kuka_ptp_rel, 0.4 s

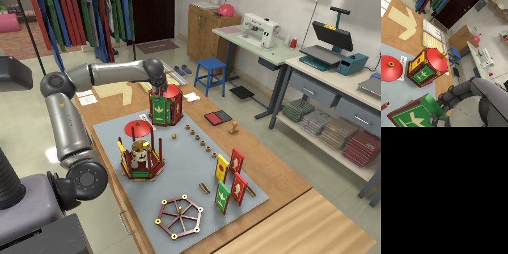R joints 127 -3 -92 101 -94 68 116, 361 -521 379, 0 0 -100, 75 -66 0, 8, tips 13 28 104, 20 48 105, 5 48 106, -8 36 47. Torso joints 832. Base. Camera -423 -147 931, 64 -44 -63, -53 -84 5

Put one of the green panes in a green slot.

PTP_REL {A1 -3.14, A2 -4.65, A3 5.85, A4 -0.74, A5 4.33, A6 -1.76, A7 -0.45}
GRIP(0.0)
